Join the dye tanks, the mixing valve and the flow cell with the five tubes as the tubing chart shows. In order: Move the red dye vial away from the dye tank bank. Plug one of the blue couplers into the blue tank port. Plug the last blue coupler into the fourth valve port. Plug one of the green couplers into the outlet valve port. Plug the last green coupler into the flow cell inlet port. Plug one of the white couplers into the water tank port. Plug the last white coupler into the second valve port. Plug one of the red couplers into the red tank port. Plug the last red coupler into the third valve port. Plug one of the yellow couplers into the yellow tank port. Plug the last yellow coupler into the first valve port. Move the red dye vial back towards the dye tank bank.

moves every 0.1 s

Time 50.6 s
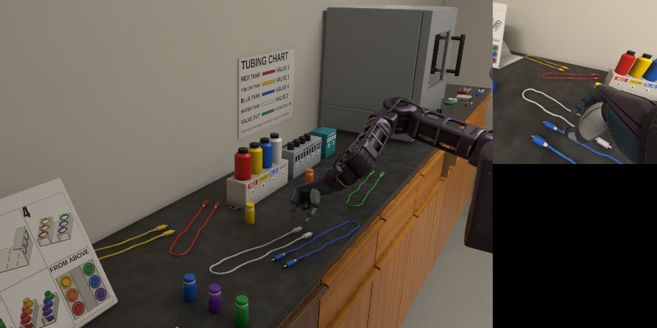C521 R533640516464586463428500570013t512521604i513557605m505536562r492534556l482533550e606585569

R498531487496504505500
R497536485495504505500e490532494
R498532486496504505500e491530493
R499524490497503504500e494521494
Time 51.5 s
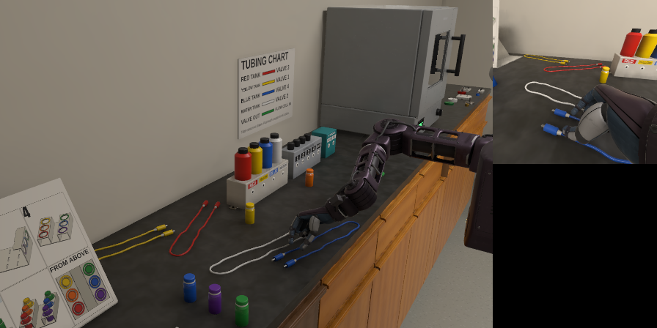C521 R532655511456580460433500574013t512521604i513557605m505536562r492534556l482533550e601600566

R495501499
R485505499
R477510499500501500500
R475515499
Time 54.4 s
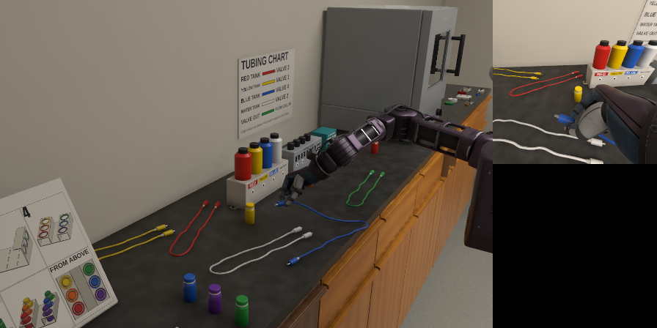C521 R526637537453580463454513588004t513527604i513548606m505537555r492534550l482533545e609592574

R510502532492519493500e509491507
R510501532492519494500r500501499l500501499e509487506
R510502531492519495500e510491507
R510502532491519495500e510495508
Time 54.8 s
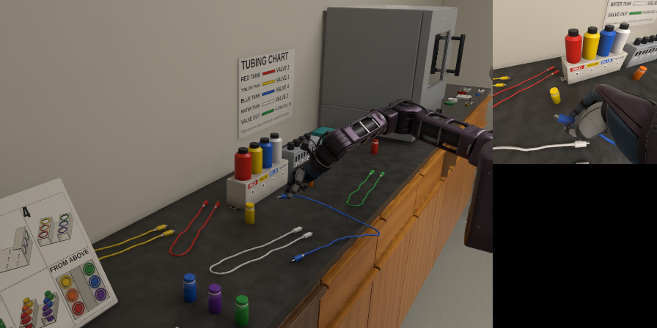C521 R530638550450580467479526594004t513527604i513548606m505538555r492535549l482535544e613588577

R510502532491519496500e510493507
R510501532491519497500e511492507
R510501531491518497500e511497508
R510502530490518498500e511502509
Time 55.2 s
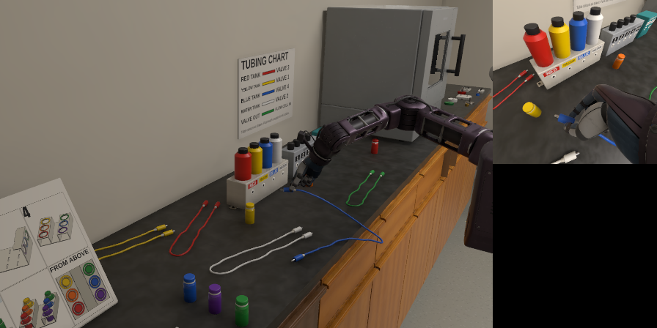C521 R533638563445578469504539592004t513527604i513548606m505538555r492535549l482535544e618586580

R508502526491516499500e510502508
R507501521494513499500e509500506
R505500512496508499500e505498503
hold
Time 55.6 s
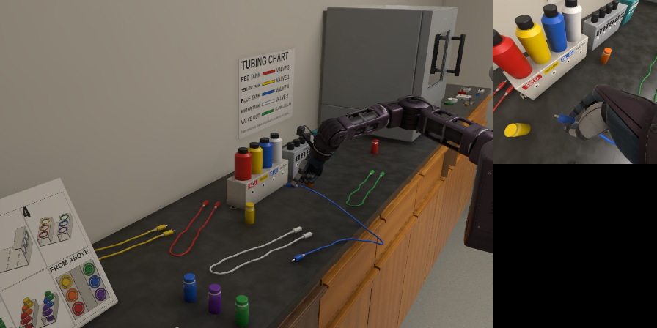C521 R536639571441576472519547586004t513527604i513548606m505538555r492535549l482535544e621587582

hold
hold
B503503495
B510512482
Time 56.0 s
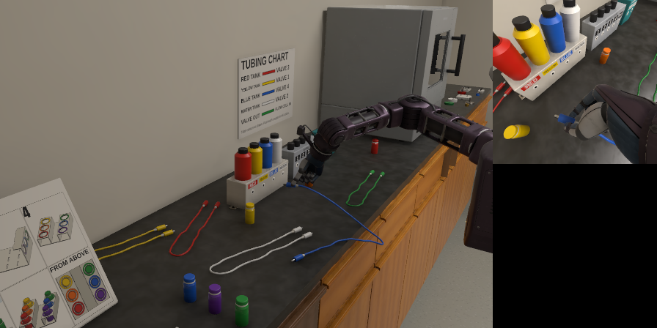C521 R536639572441575472520547586004t513527604i513548606m505538555r492535549l482535544e621587582

B521523464
B531532448
B537538439
B539540437
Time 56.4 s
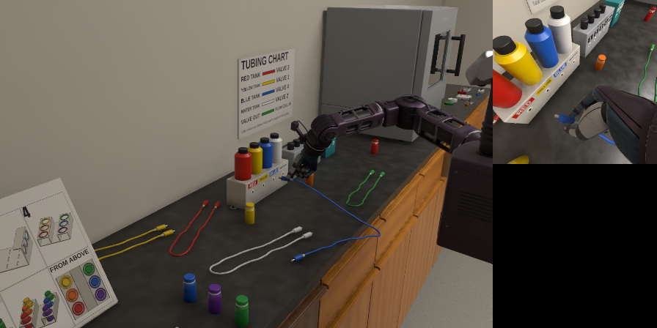C521 R533639585437576482533547582004t513527604i513548606m505538555r492535549l482535544e619586582

B534536443
B527528455
B516517473
hold
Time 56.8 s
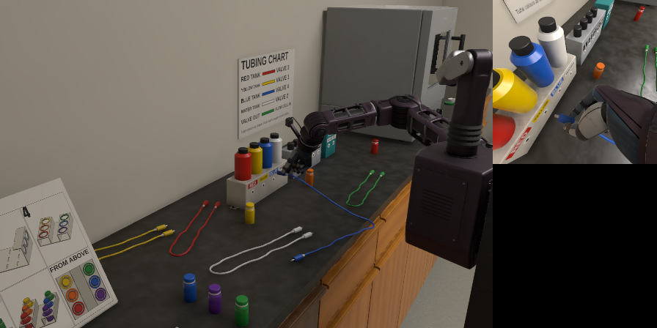C521 R531639596436576489542547578004t513527604i513548606m505538555r492535549l482535544e617586583

hold
hold
hold
hold
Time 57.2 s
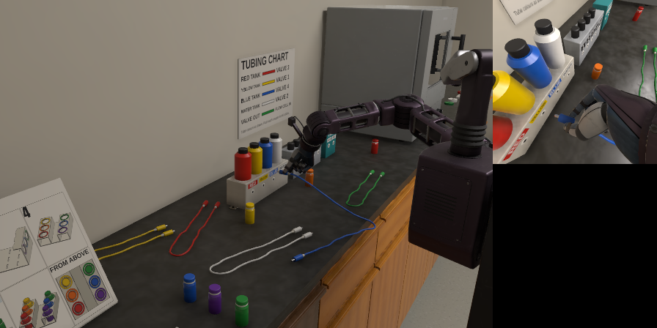C521 R533639595436576489541547578004t513527604i513548606m505538555r492535549l482535544e618586583

hold
hold
R501499499
hold
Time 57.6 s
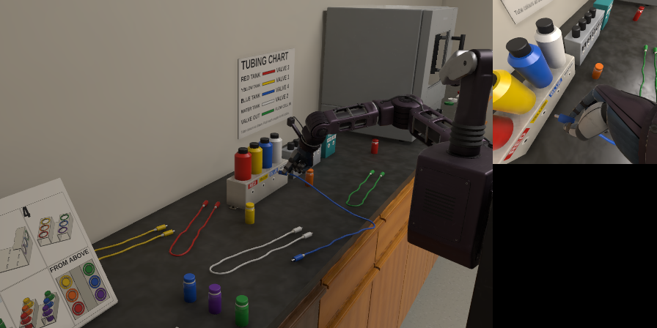C521 R532639596436576489541547578004t513527604i513548606m505538555r492535549l482535544e617587583

hold
hold
R505508506499503501500
R510517515498507502500
R513527525497510503500
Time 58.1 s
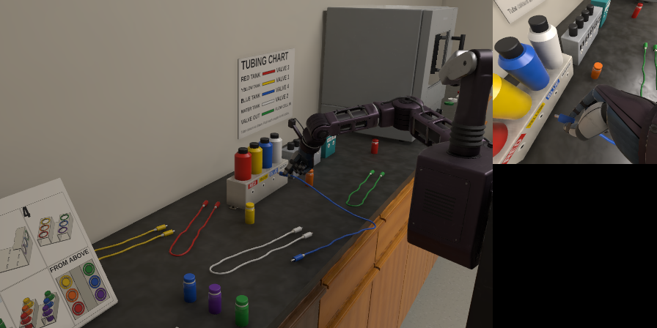C521 R533641597435575490543548577004t513527604i513548606m505538555r492535549l482535544e619589584

R510530530496511504500
R501526527497508503500
R492516519499505502500t502506498i501493497
R491507509t502508498i502491497m500500499
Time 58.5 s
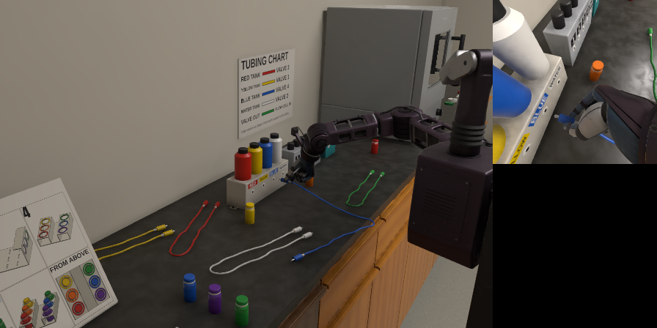C521 R535652609431572495550553569004t513526604i513548606m505538555r492535549l482535544e619596585

Rt502510497i502490496r500501499l500500499
Rt501506499i501494498
Rt500506499
Rl501500500
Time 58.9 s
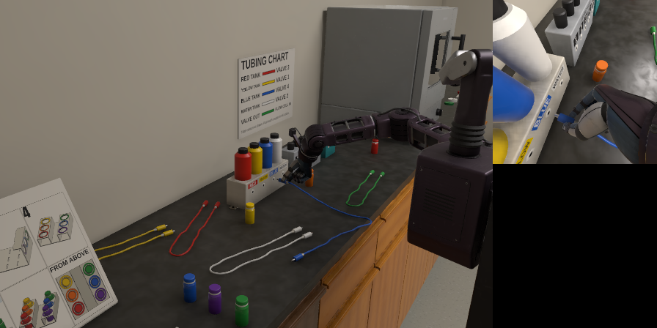C521 R534652610430572495550553568004t514526604i514548605m505538554r492536548l482535543e618597585

R499500498m500499501r500500501l501500501
R498500499500499499500
R497499500499498498500
R496499501499497498500
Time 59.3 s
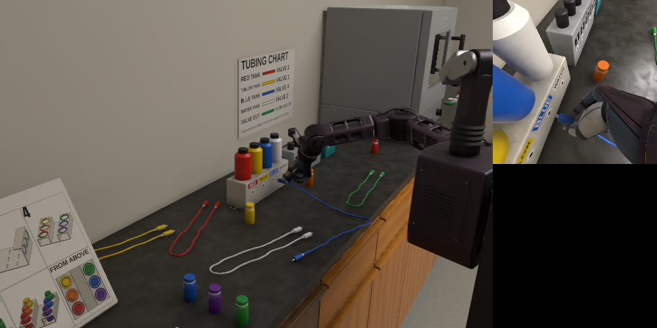C521 R533652610431572494550553569004t514526605i514548605m505537555r492536549l482535544e617597585

R495499501498497498500
R495499502499497498500
R495499502499498498500
R494499502
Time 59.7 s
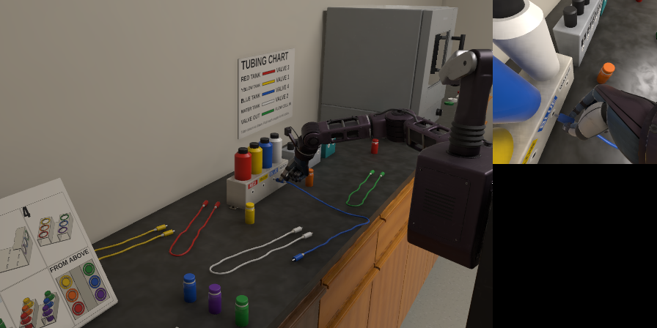C521 R532652611434574490549553570004t514526605i514548605m505537555r492536549l482535544e614597584

R493499502
hold
R497499500
Rt502508498i501493498
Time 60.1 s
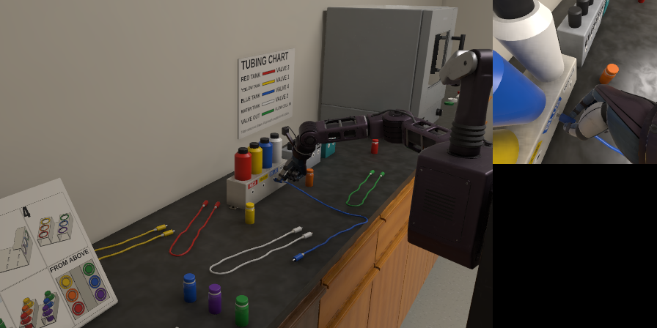C521 R530652612434574490549553569004t513526604i514548605m505537555r492536549l482535544e612598583

Rt502510497i501491497m500501499r499500499l500500499
Rt502511496i502490496m500501498
Rt503515495i503485494
R497499500t504524490i505477488
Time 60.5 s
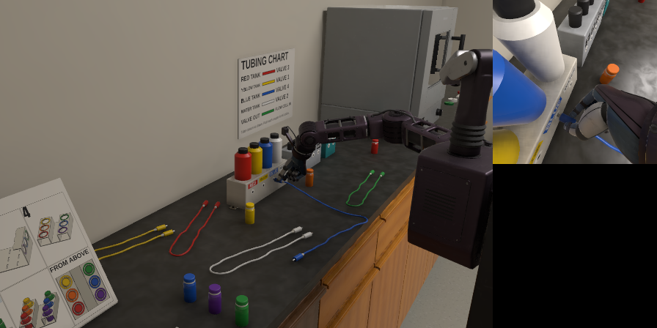C521 R530652612434574490549553569003t513527604i514548605m505538554r491536548l482535543e612598583

R495499500t504527488i505474485r500500499
R493499500i505473485
R492500500t505527487
hold
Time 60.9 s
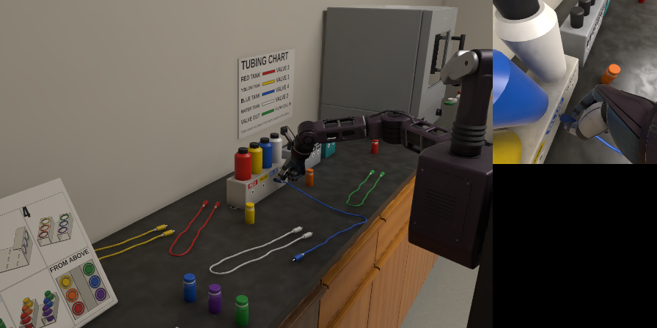C521 R529652613434575490549553569002t512528604i513547605m505538553r491536547l482535543e610598582

hold
hold
R494499500
R493499501
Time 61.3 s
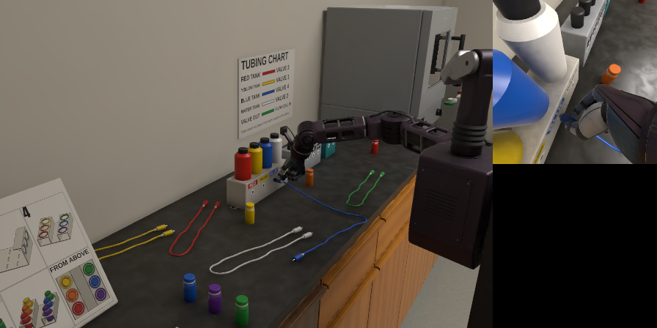C521 R529652613434574490549553569000t514533602i514545604m505538553r491536547l482535543e610598582

R492500501t503521491i505476487
R492502499t500513495i503483492
Rt499506498i502487495m500500501
Rt498497503i499504501m500499509r500498508l500498507
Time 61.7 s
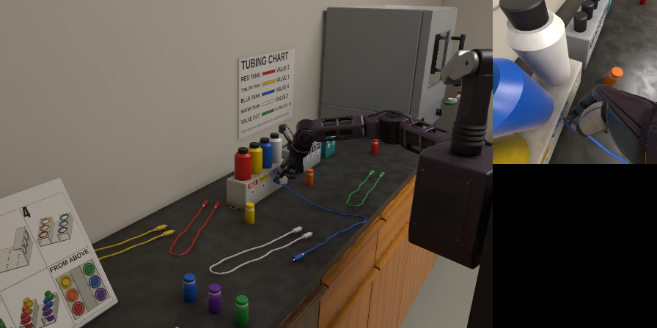C521 R528651614434574490549553570000t514538601i516544605m505538553r491536547l482535543e609598582

R499504496
R502505496t499495503i495501500e504497502
R505504495t500502499i500491497m500500502r500500501l500500501
R505503495m500500499l501501499
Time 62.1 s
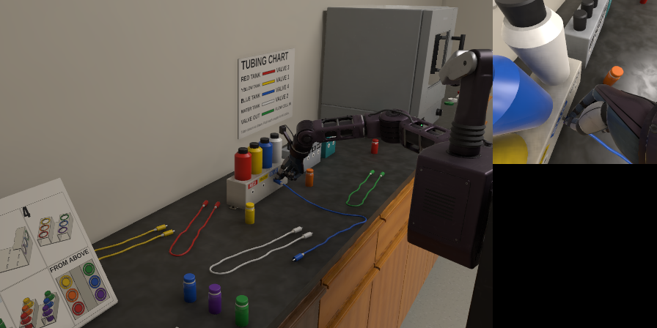C521 R528652614434574490549553570000t515534604i514546605m505537562r491534555l482533550e610597582

R504502495t497504498m500500498r500500498l501501498
Rt497505498i500495499
R501501496
Rt499504499i501494498m500500499
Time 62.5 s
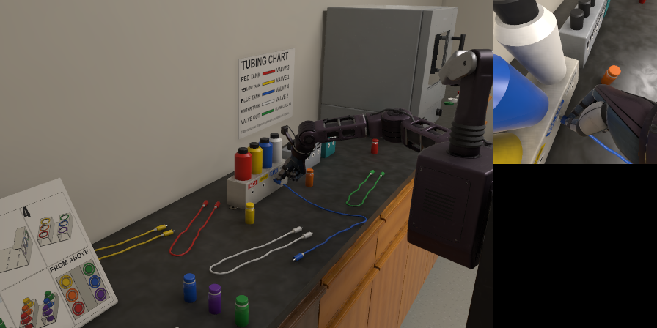C521 R529652613433574490549553570000t514534604i514544605m505537560r491534553l482533548e611597583

hold
Rt499505498i501493497r500501499
hold
Rt499503499i500496499
Rt498497500i499503500m500500501r500500501l500500501
Rt499490501i499512501m500500503r500500502
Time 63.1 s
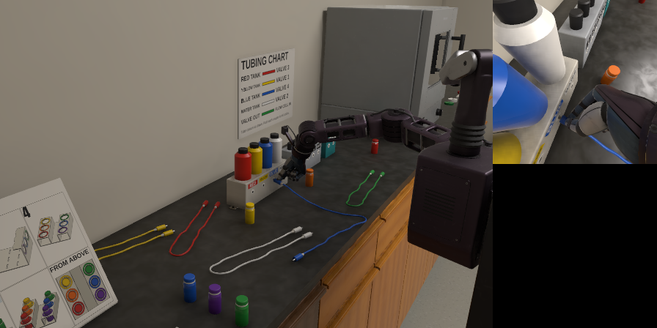C521 R530652613434574490549553570000t514533604i514543605m505537559r491534553l482534548e612597583

Rt498488501i498514500
Rt499488501i499514500r500500502l500500501
Rt499494500i499507500
Rt500498500i500502500
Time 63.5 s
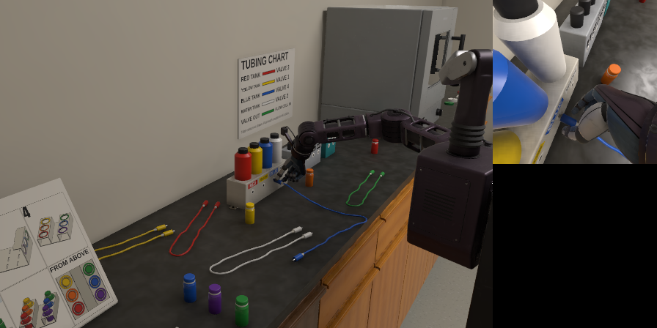C521 R529652613434574490549553570015t512520605i513559605m505537562r491534555l482533549e611597583

Rl500499501
R500499498501501501500t500501500
R501500497502502503500
R501501496503503504500
R501502496503503505500
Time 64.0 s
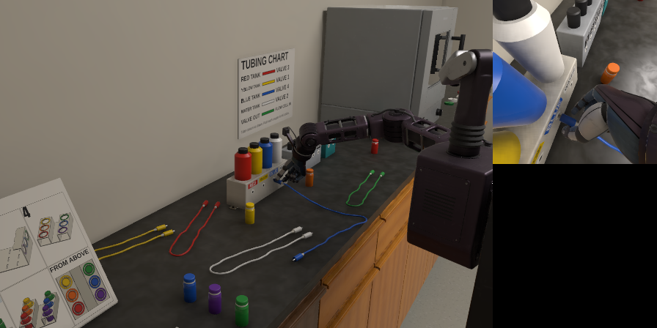C521 R530653612431572493549553570014t512521605i513558605m505537562r491534555l482533550e613597583

R501502496503503505500
R501502496503503505500
R501501496503503503500
hold
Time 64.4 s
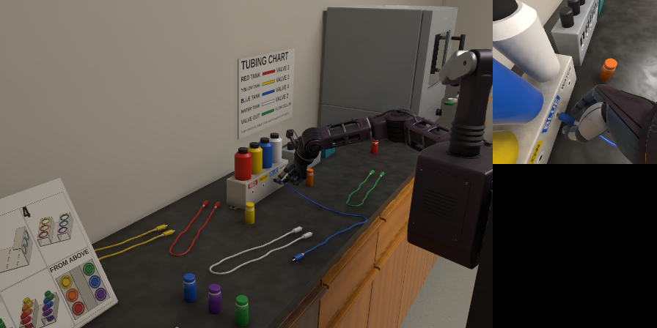C521 R530653612427568499548553570014t512521605i513558605m505537562r491534555l482533550e615597584

hold
hold
R500501498
R500503498
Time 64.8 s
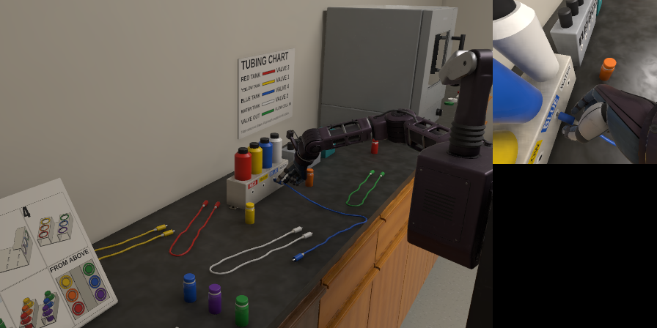C521 R530654611427568500549553570014t512521605i513558605m505537562r491534555l482533550e615598584

hold
hold
hold
Rt500505500i500496500
hold
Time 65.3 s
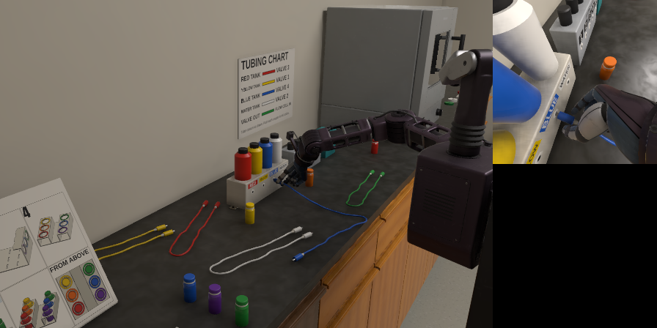C521 R530654611427568500549553570011t512523605i513556605m505537562r491534555l482533550e615598584

Rt500505500i500496500
Rt500505500i500495500
Rt500504500
Rt500500499i500495500
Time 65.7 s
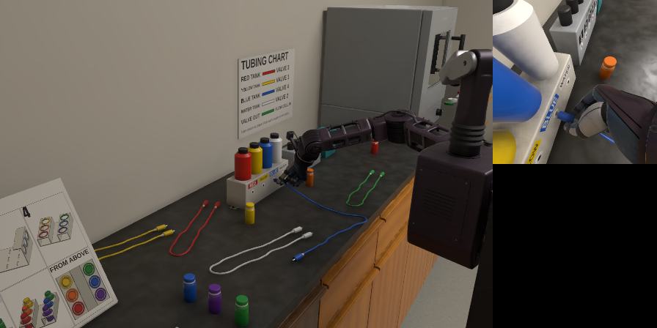C521 R530654611427568499549553570004t512527605i513551605m505537562r491534555l482533550e615598584

Rt500499500i500495500
Ri501495500
Rt501506499i501497499
Rt501512497i501493497m500500498r500500498l501501498
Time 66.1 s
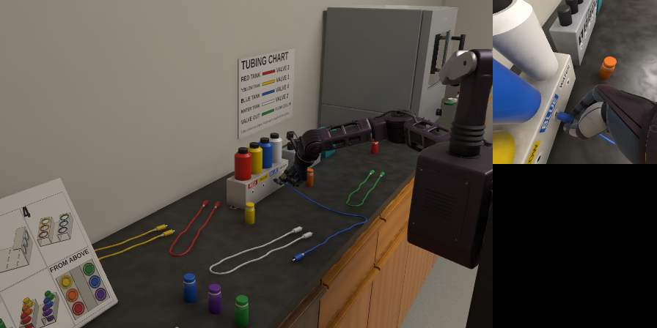C521 R530654611427568500549553570004t513527605i514549606m505537562r491534555l482533550e615598584

Rt502518494i502488494m500500497
Ri502487494r500500498
Ri503486495m500500497r500500498l500500498
Rt501509497i501491497m500500497r500500498
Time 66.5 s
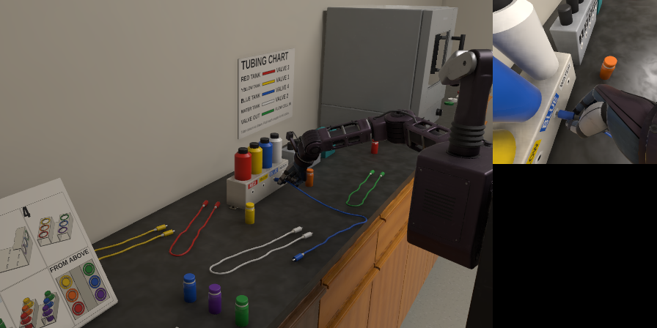C521 R530655611427568499549553570000t513533603i514546604m506537559r492534553l482533548e615598584

Rt501504499i501496499r500500498l500500498
R500498499500500501500t501502500i500497499m500500497r500500498l500500498
Rt501503499r500500498
R499497499r500500498l500501498
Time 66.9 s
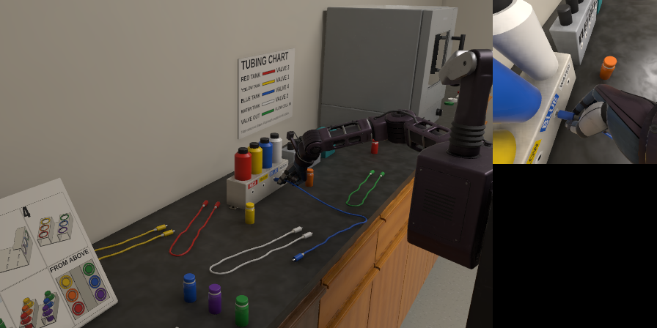C521 R530654611426568499548553570000t512531604i514546605m506537555r492534550l482533545e615598584

R498496499r500501498
R498496499
Rt501506498i501494498
Rt501507498i501492497m500501499r500501499l500500499
